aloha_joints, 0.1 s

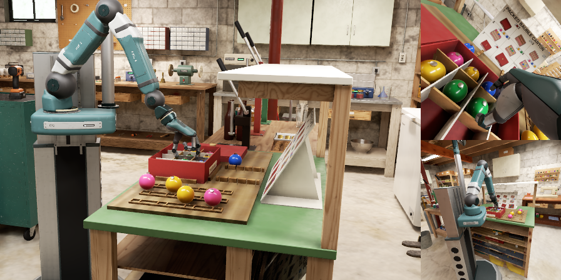R joints -65 31 126 -16 0, 256 463 927, 1 3 -100, 42 91 4, 42, tips 15 8 123, 15 87 125, 6 43 74. Torso joints 688. Base. Camera 1797 217 1308, -96 21 -20, 21 98 3
[-1.140, 0.544, 2.197, -0.284, 0.004, 0.44, 0.015, 0.008, 0.123, 0.015, 0.087, 0.125, 0.006, 0.043, 0.074, 0.688, 0.000, 0.000, 0.000]

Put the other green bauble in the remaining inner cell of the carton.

[-1.140, 0.545, 2.213, -0.297, 0.002, 0.61, 0.015, -0.008, 0.120, 0.015, 0.088, 0.125, 0.006, 0.043, 0.074, 0.688, 0.000, 0.000, 0.000]
